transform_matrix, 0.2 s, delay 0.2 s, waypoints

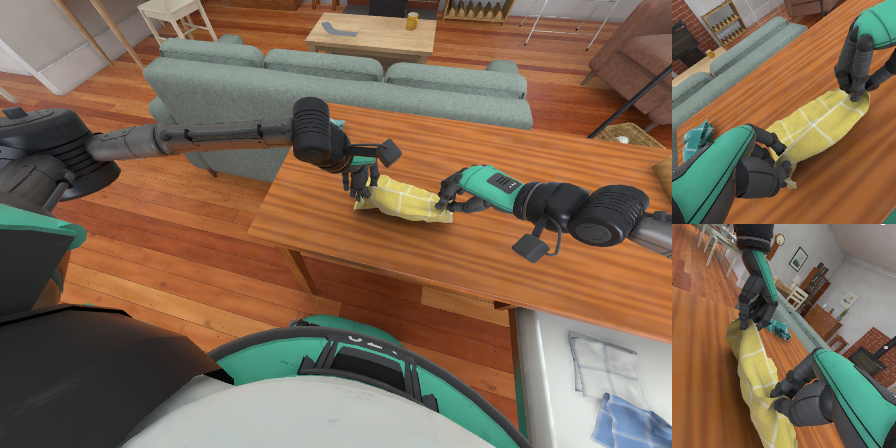R 432 -119 883, 18 29 -94, 61 72 33, 0, tips 13 41 124, 24 49 125, 4 52 126, -12 47 121, -28 49 109. L 414 48 879, -19 -17 -97, -96 26 15, 0, tips 19 -57 119, 23 -68 124, 5 -43 123, -12 -47 122, -28 -49 109. Base. Head 15 54. Camera 122 19 1278, 46 15 -87, 26 -97 -3
right matrix: -0.771 0.612 0.176 0.432 0.635 0.716 0.289 -0.119 0.050 0.335 -0.941 0.883; gripper: 0.000; thumb: 0.013 0.041 0.124; index: 0.024 0.049 0.125; middle: 0.004 0.052 0.126; ring: -0.012 0.047 0.121; little: -0.028 0.049 0.109
left matrix: -0.223 -0.955 -0.193 0.414 -0.952 0.256 -0.168 0.048 0.210 0.147 -0.967 0.879; gripper: 0.000; thumb: 0.019 -0.057 0.119; index: 0.023 -0.068 0.124; middle: 0.005 -0.043 0.123; ring: -0.012 -0.047 0.122; little: -0.028 -0.049 0.109
base: 0.000 0.000 0.000
head: 0.263 0.942

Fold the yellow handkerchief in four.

right matrix: -0.771 0.612 0.176 0.427 0.635 0.717 0.288 -0.119 0.050 0.334 -0.941 0.875; thumb: 0.017 0.059 0.118; index: 0.020 0.038 0.121; middle: 0.004 0.047 0.123
left matrix: -0.223 -0.955 -0.195 0.408 -0.952 0.257 -0.165 0.047 0.208 0.149 -0.967 0.871; thumb: 0.017 -0.060 0.117; index: 0.022 -0.061 0.122; middle: 0.005 -0.042 0.123; ring: -0.012 -0.048 0.122
head: 0.249 0.944
